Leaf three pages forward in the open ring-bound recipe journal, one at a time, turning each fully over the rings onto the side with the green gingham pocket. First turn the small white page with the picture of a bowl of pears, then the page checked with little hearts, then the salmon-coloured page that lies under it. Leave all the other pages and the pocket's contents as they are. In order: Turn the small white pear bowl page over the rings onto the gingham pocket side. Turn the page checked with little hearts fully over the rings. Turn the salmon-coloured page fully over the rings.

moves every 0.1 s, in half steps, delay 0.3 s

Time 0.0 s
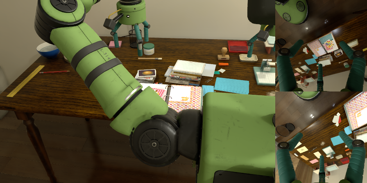C536 R595611437500600500402500521102e633573381 L487595437500600500402500521102e454546375

hold
L498500500
L492500499500496498500
L482498498500490498500
L467498494501482494500
L453498492501474492500
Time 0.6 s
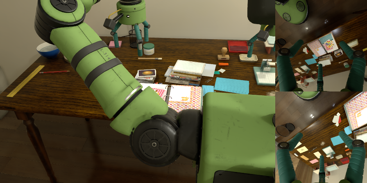C536 R595611437500600500402500521102e633573381 L487595437500600500402500520102e454546375

L440500488500468488500
L427504483500460486500e457522463
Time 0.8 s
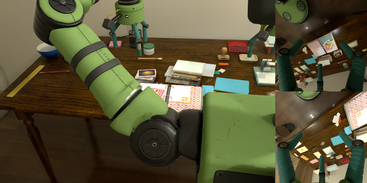C536 R595611437500600500402500521102e633573381 L485595436501600500401501516102e453547374

L419510481498454482500e450530456
L414518475495448478500e445540453
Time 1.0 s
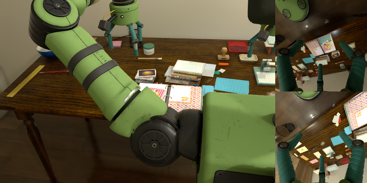C536 R595611437500600500402500521102e633573381 L480595436504600501400504508102e450548372

L413530471493442475500e441556453
L415542467490440469500e439568452
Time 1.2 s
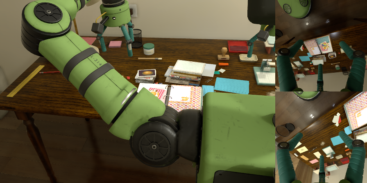C536 R595611437500600500402500521102e633573381 L474595434509600501400509496102e446550368

L423558466485438466500e442582455
L437570466481440462500e446594461
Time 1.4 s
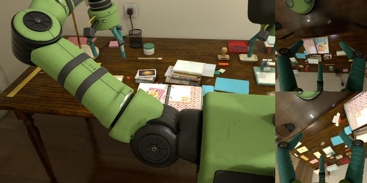C536 R595611437500600500402500521102e633573381 L467597432515599502403515480102e441555365

L457586467474442459500e454608470
L482596474470448456500e463616479
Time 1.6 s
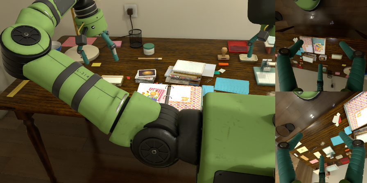C536 R595611437500600500402500521102e633573381 L460601429525597502410524463102e436561361

L510604481466452454500e473626495
L537608491461460453500e487632512
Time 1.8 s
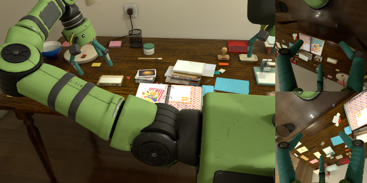C536 R595611437500600500402500521102e633573381 L455609426538592501424532443102e431569358

L567610501460470455500e502636530
L593608514458480457500e520634546
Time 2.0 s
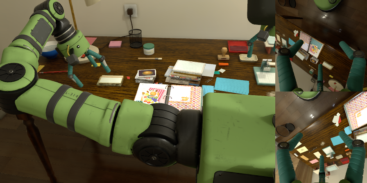C536 R595611437500600500402500521102e633573381 L456618424550586498437535431102e429579357

L619604527463492463500e537626566
L639596542469504468500e555612583
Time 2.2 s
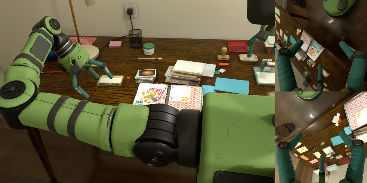C536 R595611437500600500402500521102e633573381 L459625424559581495446535423102e428590358

L654590552480514474500e571598595
L663586561492522483500e586582604
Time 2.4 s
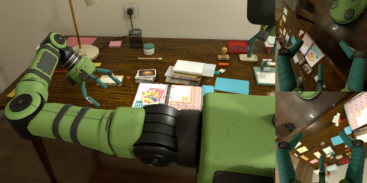C536 R595611437500600500402500521102e633573381 L467633426568572489453531417102e430601363

L672580566505530489500e599562608
L677572569516536498500e609538611
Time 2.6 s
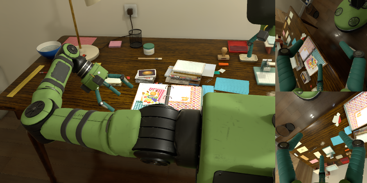C536 R595611437500600500402500521102e633573381 L483643431574564480453529417102e436610370

L676562567525540505500e620520611
L672550564532544512500e622498601
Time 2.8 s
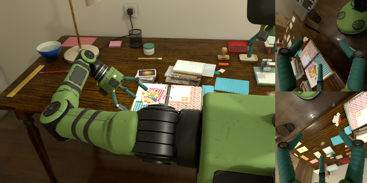C536 R595611437500600500402500521102e633573381 L493648434574562475448530420102e444616379

L663538559536546515500e625480594
L650524555541548521500e624462584
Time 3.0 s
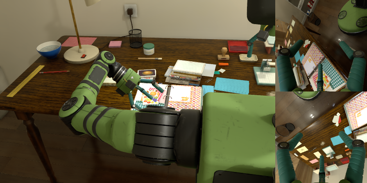C536 R595611437500600500402500521102e633573381 L508653440571563470440534428102e453618388

L636512555544548524500e627450574
L618502553548546528500e619442563
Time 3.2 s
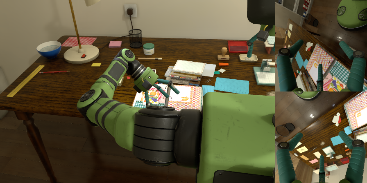C536 R595611437500600500402500521102e633573381 L525658446563570467427538443102e464617396

L602492553548546530500e615438547
L586484553551544532500e606434538
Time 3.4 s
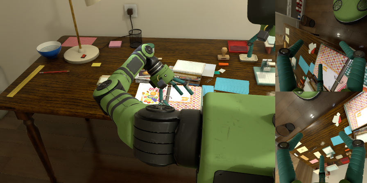C536 R595611437500600500402500521102e633573381 L533658449556576467420539455102e474614403

L572476555549542532500e600436525
L558470555546538530500e587440515
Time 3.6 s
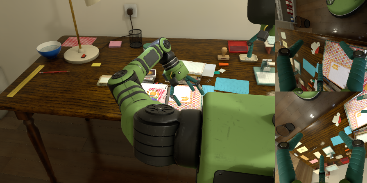C536 R595611437500600500402500521102e633573381 L542658453546584471412538471102e484609407

L545466553544534528500e578446512
L537464548540530527500e567450505
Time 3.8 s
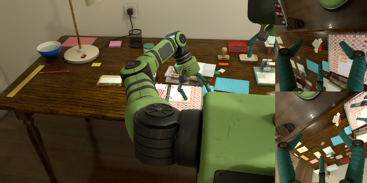C536 R595612437500600500402500521102e633573381 L549657457535591478406532487102e493603410

L528464543535526524500e555454503
L523468535529522520500e546458500
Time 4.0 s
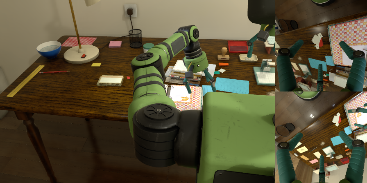C536 R595612437500600500402500521102e633573381 L553654462525596486403526501102e500599411

L516472528522516515500e532468498
L511480521515512510500
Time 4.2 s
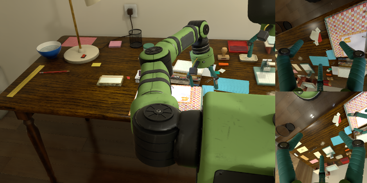C536 R595611437500600500402500521102e633573381 L556650466516599497402516513102e505595411

L506488513
L503494506
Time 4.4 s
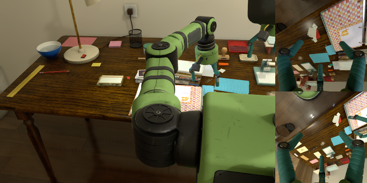C536 R595612437500600500402500521102e633573381 L557649468512599501402512517102e508592411

L500498502502500502500
hold
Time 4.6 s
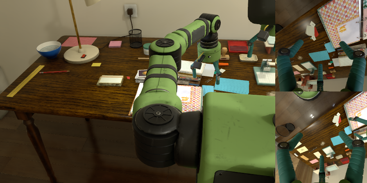C536 R595611437500600500402500521102e633573381 L558647469511599504403510520102e510591411

hold
hold
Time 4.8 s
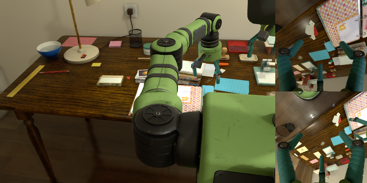C536 R595611437500600500402500521102e633573381 L558647469510599505403509521102e510591411

L500502500
R500508500e500508500 L500508500e500510500
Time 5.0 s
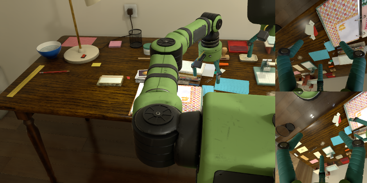C536 R595611437500600500402500521102e633573381 L558647469510599505402509520102e510591411

R500522500e500522500 L500522500e500522500
R500540500e500540500 L500540500e500540500
R500556500e502554500 L500556500e500554500
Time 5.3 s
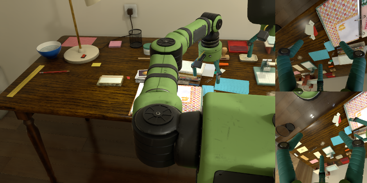C536 R595612437500600500402500521102e633573381 L558647469510599505402509520102e510591411

R500568502e502562500 L500568500e500562500
R500568500e502562500 L500568500e500564500
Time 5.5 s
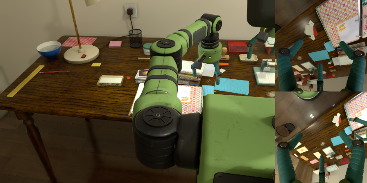C536 R595615437500600500402500521102e633576381 L558651469510599505402509520102e510593411

R500566500e502562500 L500566500e500562500
R500558500e500558500 L500558500e500558500
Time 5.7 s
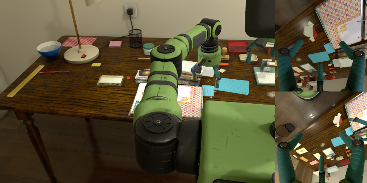C536 R595621437500600500402500521102e633581381 L558657469510599505402509520102e510598411

R500556500e500558500 L500556500e500556500
R500556500e500558500 L500556500e500558500
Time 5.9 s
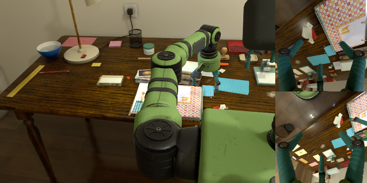C536 R595625437500600500402500521102e634586381 L558661469510599505402509520102e510604411

R500556500e500558500 L500556500e500558500
R500556500e500556500 L500556500e500556500
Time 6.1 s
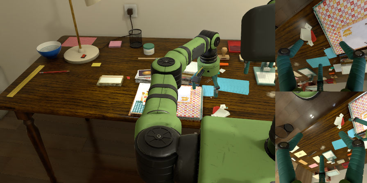C536 R595630437500600500402500521102e633591381 L558665469510599505402509520102e510608411

R500548500e498550500 L500548500e500550500
R500534500e496540499 L500534500e500540500
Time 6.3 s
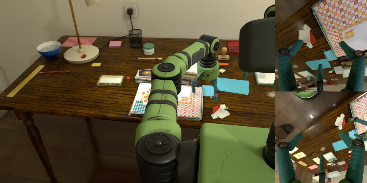C536 R595636437500600500402500521102e634596382 L558671469510599505402509520102e510613411

L500516500
hold
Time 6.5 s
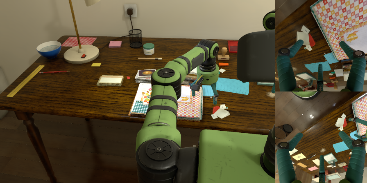C536 R595640437500600500402500521102e634600382 L558675469510599505402509520102e510617411

hold
hold
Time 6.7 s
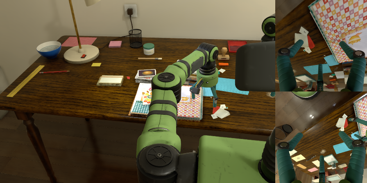C536 R595641437500600500402500521102e633603381 L558676469510599505402509520102e510620411

hold
L502516500
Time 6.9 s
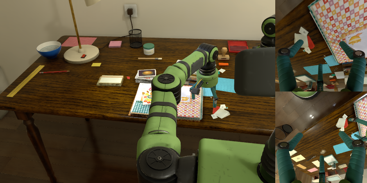C536 R595641437500600500402500521102e633603381 L558676469510599505402509520102e510620411

L506528499
L506532499
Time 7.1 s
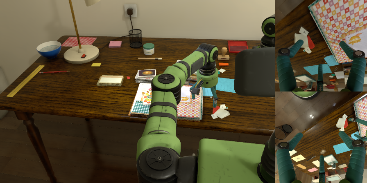C536 R595641437500600500402500521102e633603381 L558676469510599505402509520102e510620411

L504526499
L500516502
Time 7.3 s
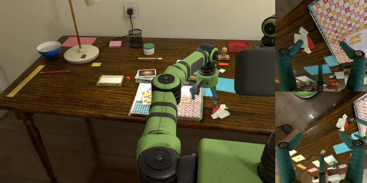C536 R595641437500600500402500521102e633603381 L559679469510599505402509520102e510621411

hold
L496506501
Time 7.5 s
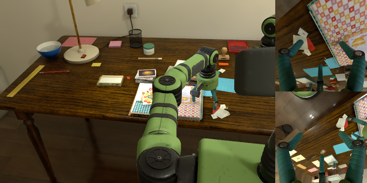C536 R595641437500600500402500521102e633603381 L559681469510599505402509520102e511622411

L494502501
hold
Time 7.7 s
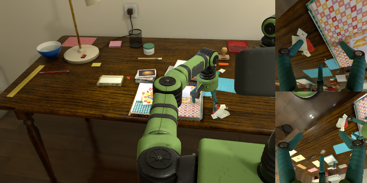C536 R595641437500600500402500521102e633603381 L559681469510599505402509520102e511623411

L494500503
L494494503
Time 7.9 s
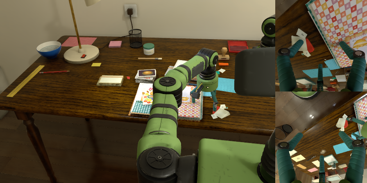C536 R595641437500600500402500521102e633603381 L559682469510599505402509520102e511623411

L496488503500500502500
L496482501501500506500
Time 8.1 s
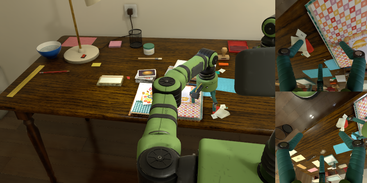C536 R595641437500600500402500521102e633603381 L558682469510599505402509520102e510623411

L496478501502500512500
L494476501502502518500
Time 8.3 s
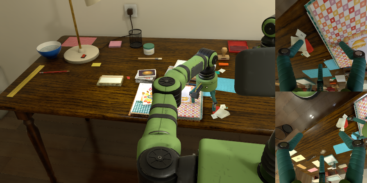C536 R595641437500600500402500521102e633603381 L558681469510599505402508520101e510623411

L492472501505502522500
L486470504505500522500
